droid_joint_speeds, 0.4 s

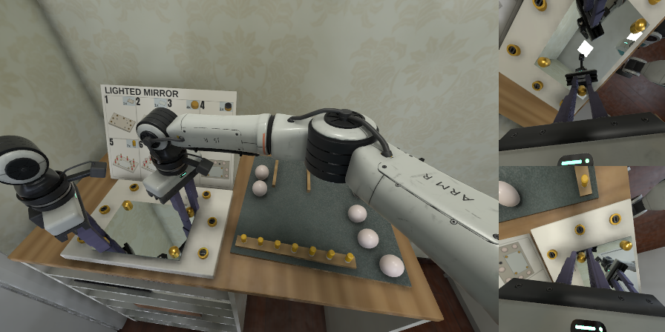R joints 84 -7 -93 58 -94 85 -161, 492 82 874, 0 0 -100, -73 68 0, 29. L joints 89 58 -100 105 87 -79 167, 445 288 875, 0 0 -100, -87 -49 0, 29. Torso joints 373. Base. Head -11 44. Camera 150 -16 1346, 71 -14 -70, -19 -98 0

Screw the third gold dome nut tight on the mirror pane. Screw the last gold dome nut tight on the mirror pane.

[0.00, 0.01, 0.00, 0.01, 0.00, 0.00, -0.02, 0.91, 0.00, 0.00, 0.00, 0.00, 0.00, 0.00, 0.02, 0.91, 0.000, 0.000, 0.000, 0.000, 0.00, 0.00]
